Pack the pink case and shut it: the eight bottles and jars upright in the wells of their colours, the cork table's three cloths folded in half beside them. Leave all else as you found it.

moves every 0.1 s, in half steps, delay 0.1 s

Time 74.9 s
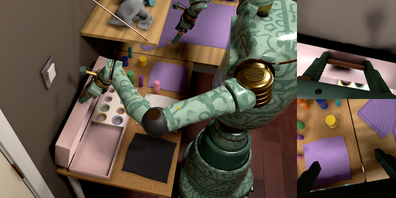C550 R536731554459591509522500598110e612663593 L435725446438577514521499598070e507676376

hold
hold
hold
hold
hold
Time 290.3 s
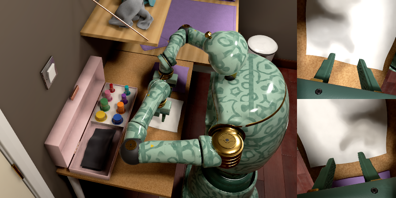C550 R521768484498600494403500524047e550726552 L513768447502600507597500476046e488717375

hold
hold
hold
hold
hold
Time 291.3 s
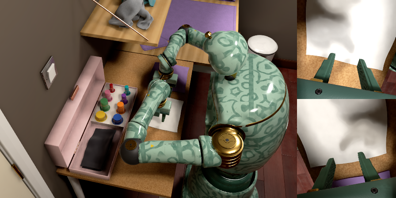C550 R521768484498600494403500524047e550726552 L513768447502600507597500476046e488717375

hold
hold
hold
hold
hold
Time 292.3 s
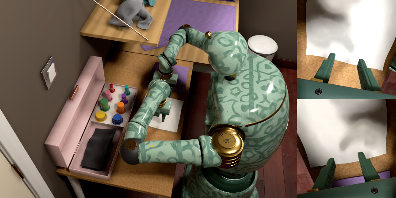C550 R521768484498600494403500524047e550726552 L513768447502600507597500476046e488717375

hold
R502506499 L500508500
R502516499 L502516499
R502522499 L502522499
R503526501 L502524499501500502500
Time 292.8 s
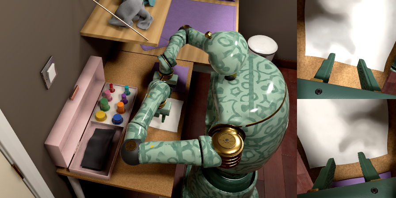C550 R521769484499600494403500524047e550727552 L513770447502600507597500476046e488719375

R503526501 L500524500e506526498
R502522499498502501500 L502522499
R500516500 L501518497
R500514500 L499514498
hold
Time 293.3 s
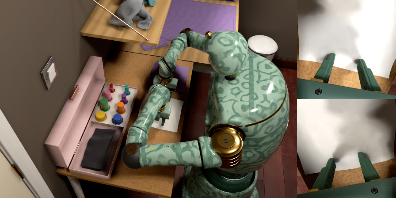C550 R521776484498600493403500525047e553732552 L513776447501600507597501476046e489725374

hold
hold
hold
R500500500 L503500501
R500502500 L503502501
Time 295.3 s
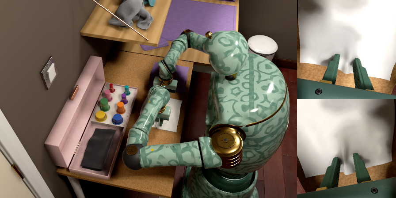C550 R521778484498600493403500525028e553734552 L513778447501600507597500476028e490726374

hold
R500502500500500500493 L500502500500500500492
R500504500
L500504500
hold
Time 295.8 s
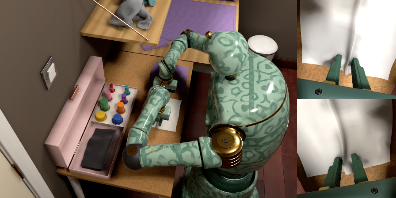C550 R521778484498600493403499525022e553734552 L513778447501600507597500476021e489726374

R502504499500500500493 L500504500500500500493
hold
hold
hold
R500504500499500498492 L500504500500498500493
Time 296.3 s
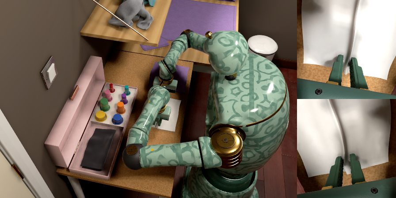C550 R521778484497600493403499525016e553733552 L513778447501600507597500475015e490726374

R500504500499500498492 L500504500500498500493
L500504500500500500500
hold
hold
hold
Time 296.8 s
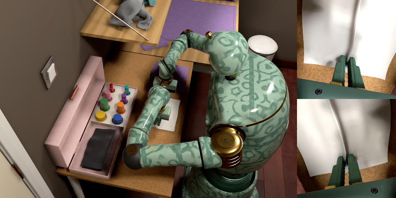C550 R521778484498600493403500524009e553733552 L513778447501600507597500476007e490726374

hold
hold
hold
hold
hold
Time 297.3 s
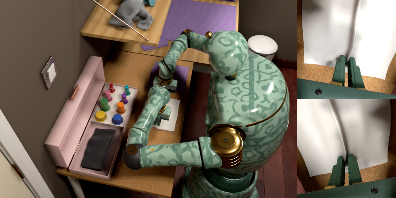C550 R521778484498600493403500524009e553733552 L513778447501600507597500476007e490726374

hold
hold
hold
hold
hold
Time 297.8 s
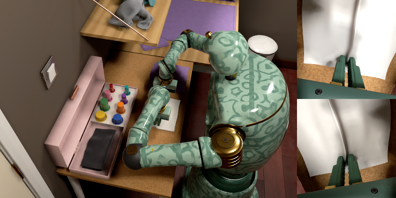C550 R521778484498600493403500524009e553733552 L513778447501600507597500476007e490726374

hold
hold
hold
hold
hold
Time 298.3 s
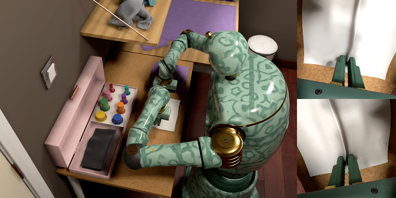C550 R521778484498600493403500524009e553733552 L513778447501600507597500476007e490726374

hold
hold
hold
hold
hold
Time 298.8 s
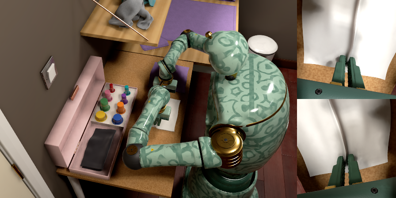C550 R521778484498600493403500524009e553733552 L513778447501600507597500476007e490726374

hold
hold
hold
hold
L500506500
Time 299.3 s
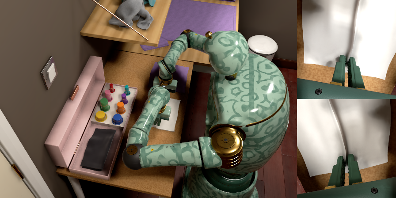C550 R521778484498600493403500524009e553733552 L513778447501600507597500476007e490726374

hold
L500504500
hold
hold
hold
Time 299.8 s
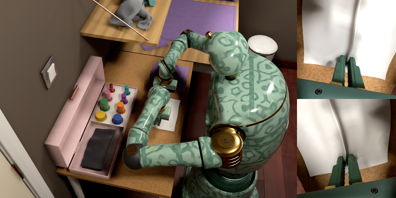C550 R521778484498600493403500525009e553733552 L513778447501600507597500476007e490726374

hold
hold
hold
hold
hold
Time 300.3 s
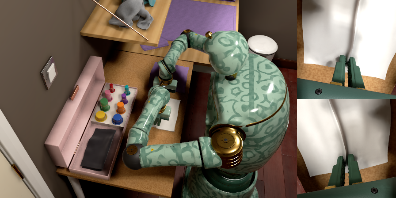C550 R521778484498600493403500524009e553733552 L513778447501600507597500476007e490726374

hold
hold
hold
hold
hold
hold
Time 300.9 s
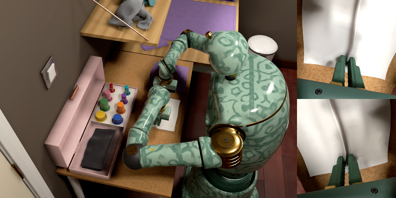C550 R521778484498600493403500524009e553733552 L513778447501600507597500476007e490726374

hold
hold
hold
hold
hold
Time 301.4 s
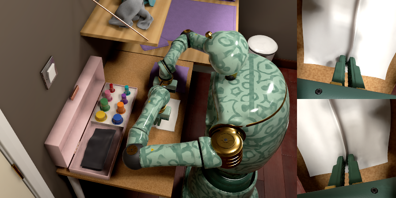C550 R521778484498600493403500524009e553733552 L513778447501600507597500476007e490726374

hold
hold
hold
hold
hold
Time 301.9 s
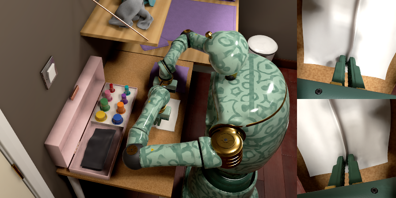C550 R521778484498600493403500524009e553733552 L513778447501600507597500476007e490726374

hold
hold
R502488499501500502500 L502490499
R502470499501498504500 L502474499501500502500
R504452499501498504500 L504454499501500504500
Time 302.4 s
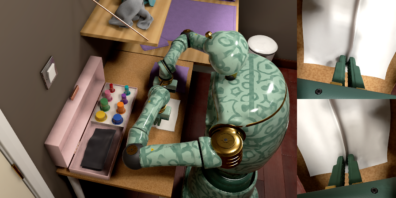C550 R521776484497600493403499524007e552731552 L513776447501600507597500476006e489723375

R506440498501500504500 L506440498502498506495
R506432498502500506500 L506432498502500506500
R505430496502500506500 L503430495502500506500
R499434484502500506500 L499432484502500506500e496446487
R494442466502500506500 L496440468502498506500e499456469
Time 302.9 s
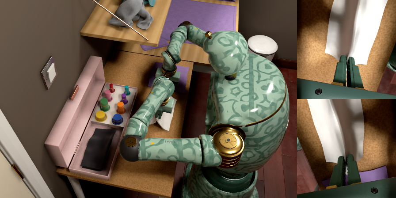C550 R522761484493600494403494524007e549720553 L514761446496600508597506476004e487711375

R488460449501498504500 L488460449501498504500
R483476438501498504500 L484476436499498504500
R481486433501498504500e437486440 L483486432500500506500
R481486431502498506500e440488435 L481488431500500506500
R481488431e446486435 L482488430499498504500
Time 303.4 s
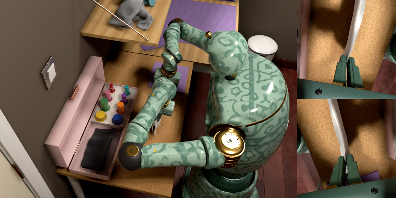C550 R518751470489599496403490523006e535711542 L511751433491599510597511477004e488703361

R481488431500500506500e455484435 L482486430499498504500
R477488432500498506500e460486431 L479488431500498506500
R473488433500498506500e465488434 L475488432502498506500
R468488437500500508500e468490439 L468490437502498506500
R461488441500500508500e473494441 L463490440500498508500
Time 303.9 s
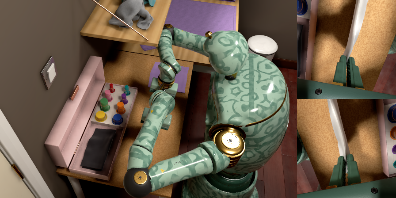C550 R512748452484599497403485521006e522707524 L505748414486598511596516479004e495703339

R454490447500498508500e479498446 L456490447500498508500
R449492451501498510500e483502447 L449490451500500508500
R443492457501500510500e487506452 L443492457501500510500
R438492463501500510500e488510455 L439494460502500512500
R437494465501500510500 L438494463501498510500
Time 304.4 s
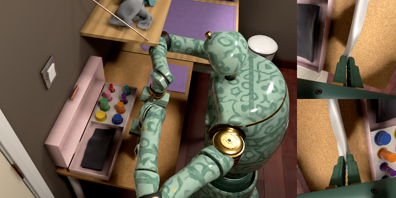C550 R498745437476597499405477521006e516706507 L490746399479597512595524479004e506707321

R437496465501500510500 L439494465501498510500
R434494470502500512500 L436492470502500512500
R433496475502500512500 L435494474502500512500
R430498482502500512500 L433498481501500510500
R427500489500498513500e499528471 L429500488503500510500
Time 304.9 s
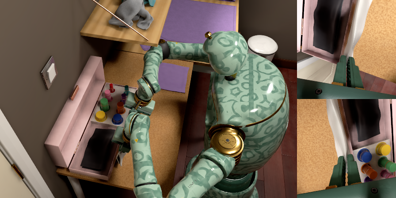C550 R482744429468595501407469520006e514708497 L475745391471595513593531480004e510710317

R426502498499498511500e501532477 L428502497504500511500
R427504508501500510500e502526480 L430502505502500512500
R427506514501500510500 L430504511501500510500
R428506516501500510500 L429504516501500510500
R429508516501500510500 L432506517503500510500
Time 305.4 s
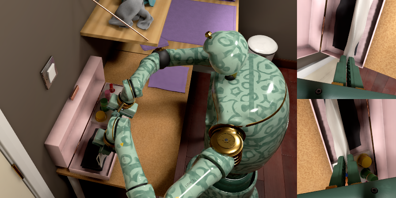C550 R461745429460592502410461519006e514715489 L453746391463592515590539480004e506714322

R432506517501500510500 L436504516503500510500
R440506517501500510500 L442504516503500510500
R448504516500500508500 L450502515500500508500
R458504513500500506500 L462502512500500506500
R468502510502500506500 L471500509502500506500
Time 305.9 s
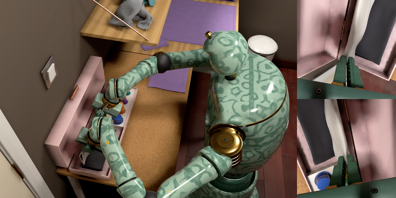C550 R445747432455589503413455519006e515715484 L437747395458589516587545481004e501717329

R483502505 L485498507
R495500504
hold
hold
hold
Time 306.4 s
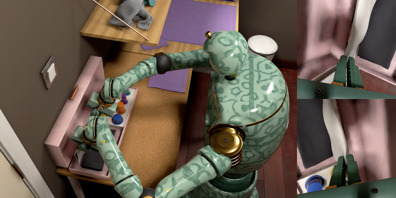C550 R442747433453588503414453518006e515715484 L434747396456588517586547481004e500718330

hold
hold
hold
hold
hold
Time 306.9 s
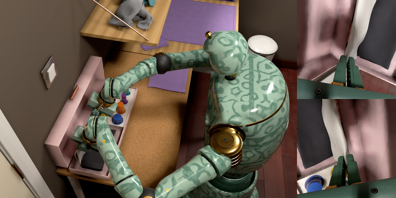C550 R442747433453588503414453518006e515715484 L434747396456588517586547481004e500718330

hold
hold
hold
hold
hold
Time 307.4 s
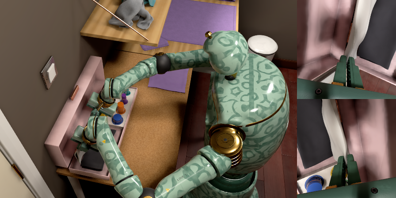C550 R442747433453588503414453518006e515715484 L434747396456588517586547481004e500718330

hold
hold
hold
hold
hold
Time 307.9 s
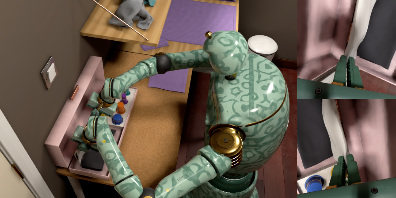C550 R442747433453588503414453518006e515715484 L434747396456588517586547481004e500718330

hold
hold
hold
hold
hold
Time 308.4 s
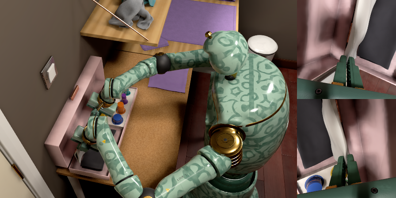C550 R442747433453588503414453518006e515715484 L434747396456588517586547481004e500718330

hold
hold
hold
hold
hold
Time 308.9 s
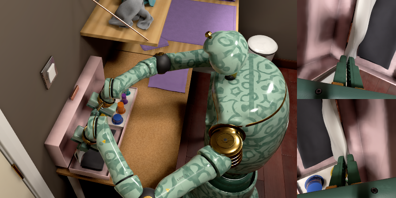C550 R442747433453588503414453518006e515715484 L434747396456588517586547481004e500718330

hold
hold
hold
hold
hold
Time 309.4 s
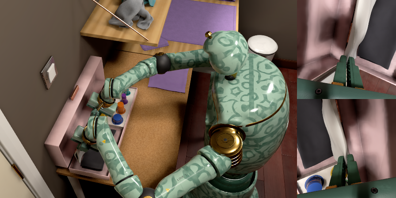C550 R442747433453588503414453518006e515715484 L434747396456588517586547481004e500718330

hold
hold
hold
hold
hold
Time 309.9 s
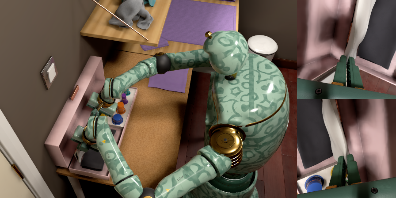C550 R442747433453588503414453518006e515715484 L434747396456588517586547481004e500718330

hold
hold
hold
hold
hold
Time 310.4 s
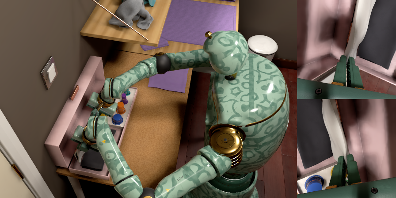C550 R442747433453588503414453518006e515715484 L434747396456588517586547481004e500718330

hold
hold
hold
hold
hold
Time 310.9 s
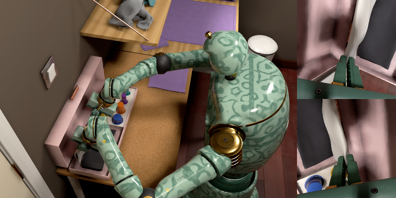C550 R442747433453588503414453518006e515715484 L434747396456588517586547481004e500718330

hold
hold
hold
hold
hold
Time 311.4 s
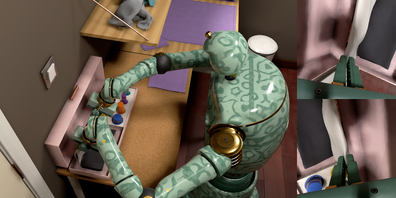C550 R442747433453588503414453518006e515715484 L434747396456588517586547481004e500718330

R500506500498500501500 L500504500
R498512501 L498512501
R499520503 L501520502
R503524501 L504524501
R512524498 L512524498
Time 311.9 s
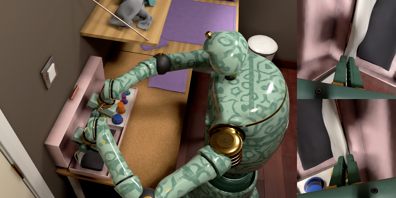C550 R441751434453588503414453519006e515717485 L434751396456588517586547481004e500720330

R520522496 L518522497
R522522495 L522522495
R524522495499500498500 L524522497
R524522495 L524522495499500498500
R524522495 L524522495
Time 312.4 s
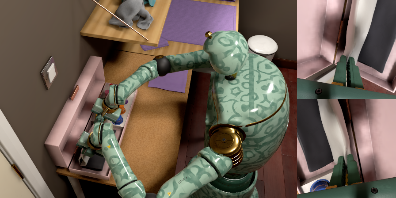C550 R446757433453588503414453519006e515721487 L439757395456588517586547481004e503722327

R524522495 L524522497
R524522497499500498500 L524522495
R524520497 L524522495499500498500
R524522495 L524522497
R524522495501500497500 L524520495
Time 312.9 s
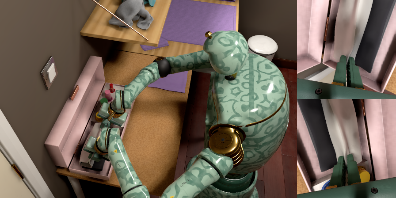C550 R452763431454589502413454519006e517727490 L445764394457589516587545481004e507724323

R525520494 L524520495499500498500
R525518494499500498500 L524520495
R522518497499500496500 L524518497501500497500
R522516497 L522516495
R520512496 L520510496499500498500
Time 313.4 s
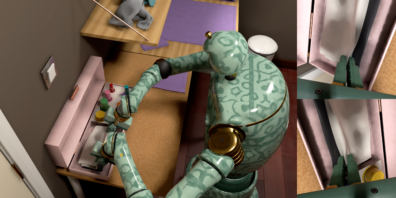C550 R458769430456590502412456519006e518730491 L451769392459590516588544481004e510726320

R517508495499500498500 L518508497
R514504498 L514506498499500498500
R508502498499500498500
R502500499
hold
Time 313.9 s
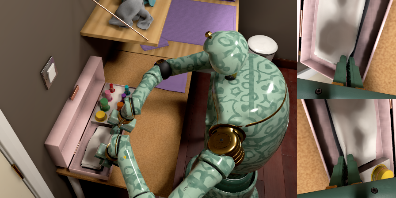C550 R461771429457590502411458519006e518732491 L454771392460590516589543481004e511726319

hold
L502498499
hold
hold
hold
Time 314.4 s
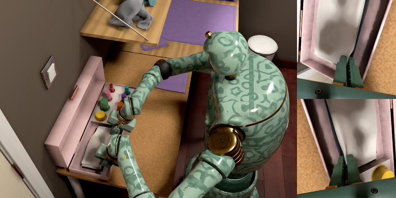C550 R461771429457590502411458519006e518731491 L454771392460590516588543481004e511726319

hold
hold
hold
hold
hold
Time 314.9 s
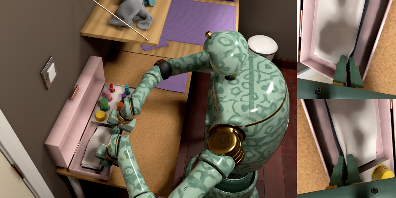C550 R461771429457590502411458519006e518731491 L454771392460590516589543481004e511726319

hold
hold
hold
hold
hold
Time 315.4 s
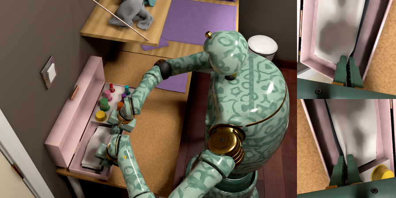C550 R461771429457590502411458519006e518731491 L454771392460590516588543481004e511726319

hold
hold
hold
hold
hold
